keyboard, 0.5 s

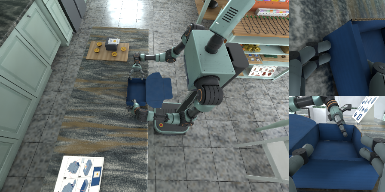R -38 944 649, 0 2 -100, -100 -10 0, 78, tips 0 -49 145, 12 47 147, -12 46 146. L -82 1001 424, -41 67 62, 32 -53 79, 19, tips 0 19 145, 12 -18 145, -12 -18 145. Base. Camera 1910, 3 89 45, 100 -3 0

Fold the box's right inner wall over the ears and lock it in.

R> middle 0 1 1 L> d1 r1 w4 k11 q7 l1 x19 thumb 0 1 0
